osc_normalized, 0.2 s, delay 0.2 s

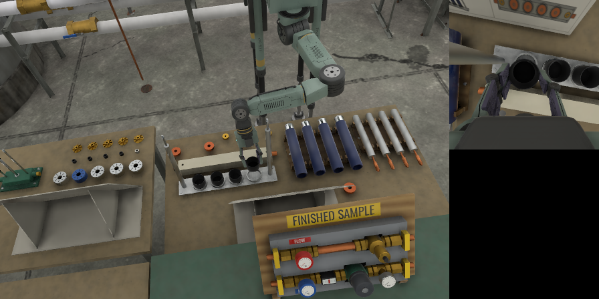R 704 -272 779, 33 7 -94, 17 -99 -1, 53. Base. Camera 1564 -307 2007, -61 -5 -79, 10 99 -13

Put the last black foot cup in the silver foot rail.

[0.003, -0.003, -0.039, 0.000, 0.000, 0.000, 0.26, 0.000, 0.000, 0.000]
